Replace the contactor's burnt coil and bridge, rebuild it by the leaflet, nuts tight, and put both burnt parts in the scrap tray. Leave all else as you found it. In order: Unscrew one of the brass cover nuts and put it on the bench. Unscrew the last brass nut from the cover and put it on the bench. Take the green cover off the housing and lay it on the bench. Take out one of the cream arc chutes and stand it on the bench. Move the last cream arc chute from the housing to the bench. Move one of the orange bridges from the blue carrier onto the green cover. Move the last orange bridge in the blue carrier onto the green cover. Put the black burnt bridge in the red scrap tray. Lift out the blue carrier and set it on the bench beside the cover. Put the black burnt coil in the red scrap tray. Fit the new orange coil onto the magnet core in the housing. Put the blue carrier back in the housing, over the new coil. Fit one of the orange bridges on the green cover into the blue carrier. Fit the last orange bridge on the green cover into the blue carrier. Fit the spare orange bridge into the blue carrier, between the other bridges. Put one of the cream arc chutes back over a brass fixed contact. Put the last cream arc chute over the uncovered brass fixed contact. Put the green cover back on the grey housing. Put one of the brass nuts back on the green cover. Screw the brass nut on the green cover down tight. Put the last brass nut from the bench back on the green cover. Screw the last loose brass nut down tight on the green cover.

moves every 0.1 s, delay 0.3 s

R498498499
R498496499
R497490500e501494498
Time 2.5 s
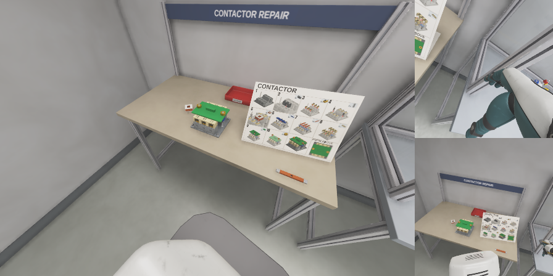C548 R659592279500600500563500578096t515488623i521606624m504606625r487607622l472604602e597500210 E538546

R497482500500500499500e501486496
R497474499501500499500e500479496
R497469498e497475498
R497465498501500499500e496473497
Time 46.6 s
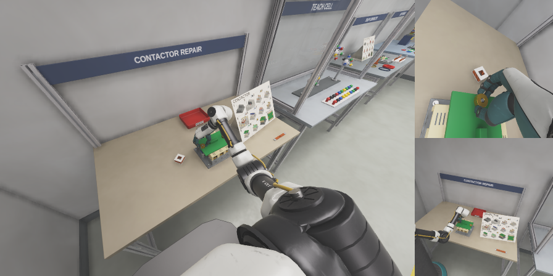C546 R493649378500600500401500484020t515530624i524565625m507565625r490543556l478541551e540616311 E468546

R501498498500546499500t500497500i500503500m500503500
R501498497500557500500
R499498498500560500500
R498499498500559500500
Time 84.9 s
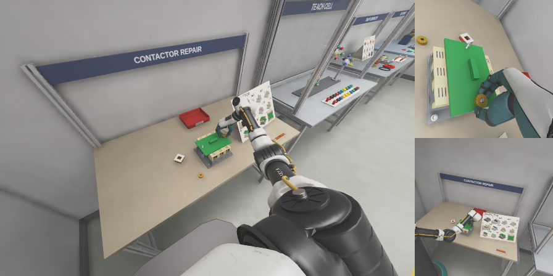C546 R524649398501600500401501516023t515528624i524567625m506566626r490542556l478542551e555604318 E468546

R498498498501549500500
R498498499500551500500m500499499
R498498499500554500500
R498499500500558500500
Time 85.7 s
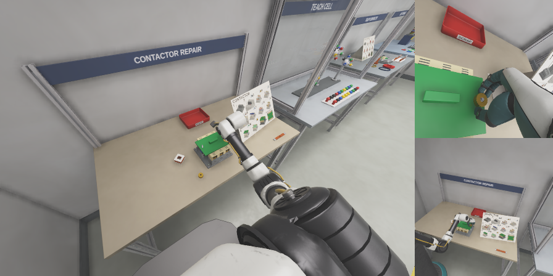C546 R524649398499600500498500600027t515527624i524569625m506568625r490542556l478542551e551622300 E468546

R498499500499560498500l500499504
R499498499499557498500r500500504l500500503
R499497498499544499500r500500502l500500502
R499497498500523499500r500500502
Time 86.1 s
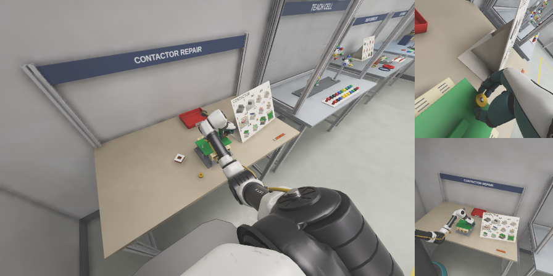C546 R524650398498600500573501569029t514525624i524569625m506569625r490541560l478540554e529621305 E468546

hold
Rr500500501l500500501
Rr500500501
Rt501504500i500495500m500496500
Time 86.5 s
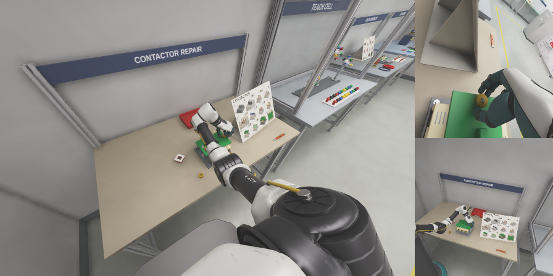C546 R524650398500600500599500516029t514525624i524569625m506569625r490541565l478540558e517610315 E468546

R499498499500499500500
R500498499500496500500t500504500i500495500m500496500
R500498498500490500500t500501500i500499500m500501500
R500499498500481500500t501505499i499498499m500499499r500500498l501500499
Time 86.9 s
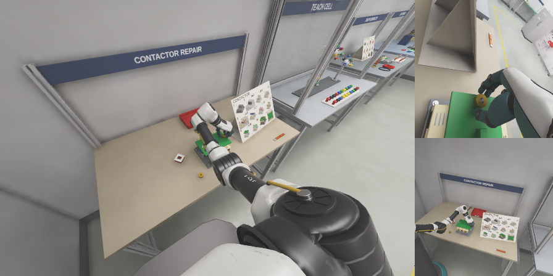C546 R524649398500600500599500516027t515526624i524568625m506568625r490540566l478540559e517610315 E468546

R500499498500466500500t501510497i499496498m500497498r500500497l501500497
R500499498500452500500i499495498
R501498498500444500500t500510497i499494498m500496499r500500497l501500498
R501498498500443500500r500500497l500500498
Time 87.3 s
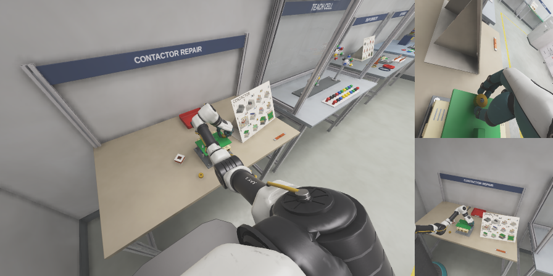C546 R524649398500600500596500529023t515528624i524566626m506566625r490540566l478540559e519613312 E468546

R501498498500442500500m500496499l500500498
R500498498500443501500t499510498r500500497l500500498
R500498498500442501500m500496499l500501498
R500498498500442501500r500501497l500501498
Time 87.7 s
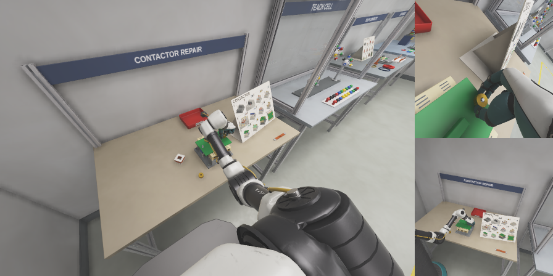C546 R524650398500600500553500585021t516529624i523566625m506565624r490540562l479540556e534623302 E468546

R500498498500445501500
R500498498500449501500t499509497l500501498
R500498499500451501500m500495498r499501498
R500498499500452501500
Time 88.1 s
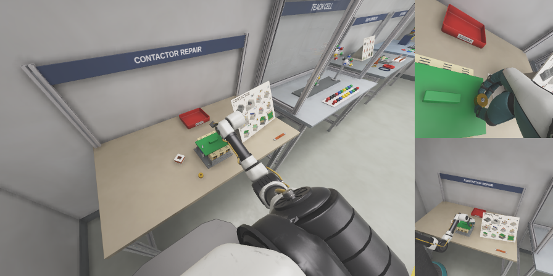C546 R524650398501600500477501597021t516530624i523566625m506566625r490541559l479541553e555620301 E468546

R501498499499452501500
R501498499499452501500
R500497499499455501500
R500497499500470501500
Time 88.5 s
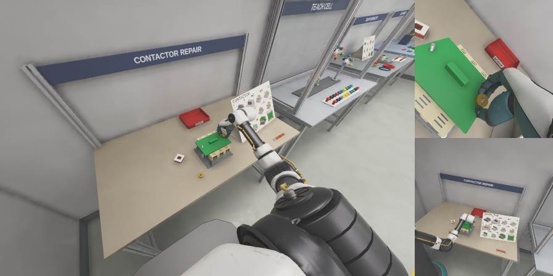C546 R524650398501600501420501560021t515530624i523566625m506566624r490542556l478542551e563611308 E468546

R499497498500487500500
hold
hold
hold
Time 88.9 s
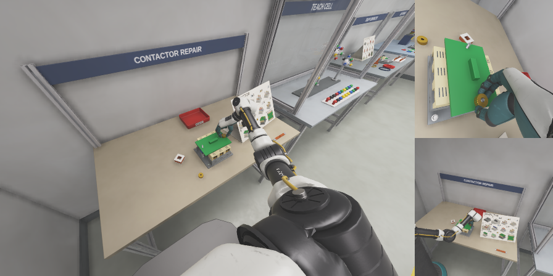C546 R524650398500600500400500507021t515529623i523566625m506566624r490542556l478542551e553603320 E468546

R500497498500502500500t500505499i500497499m500498499r500501500
R500497498500506500500t501500500i500500501m500499500r500500499
R501498498500520500500t500498500i500502500m500502500r500499500
R500498498500536500500r500499500
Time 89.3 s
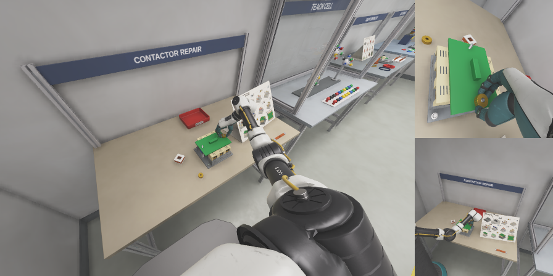C546 R524650398500600500400500505021t514529623i523565625m506566624r490542556l478542551e552602320 E468546

R500499497500545500500
R499498497500548500500r500501500
R499498498500548500500
R498499499500550500500
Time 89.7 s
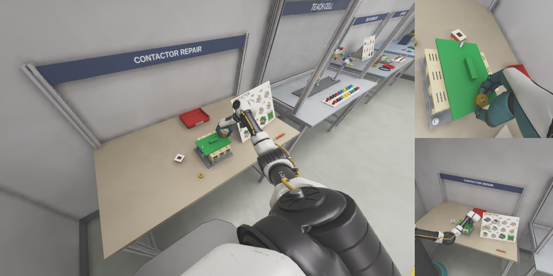C546 R525649398501600500405501530025t514528624i524568625m506568624r490541556l478542551e559607314 E469546

R498499499501551500500m500499500
R498499499501554500500
R499499499500557500500
R499499499500560500500
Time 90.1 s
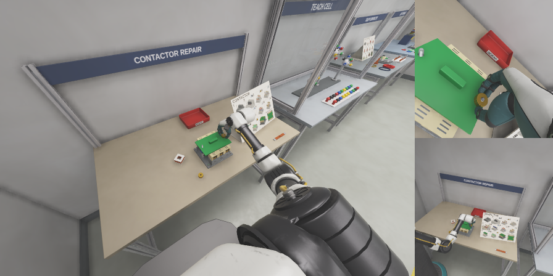C546 R524649398500600499444501583026t514527624i524568625m506568625r490542556l478542551e562615304 E468546

R498499499499561499500
R498499499499561499500
R498499499499560499500
R498499499499560499500i500499500
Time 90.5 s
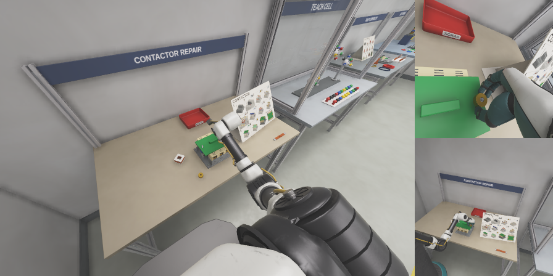C546 R524649398499600500518500598025t514527624i524568625m506568625r490542556l478542551e545623300 E468546

R499498499499558499500
R499497499499543499500
R499497498499522499500
hold
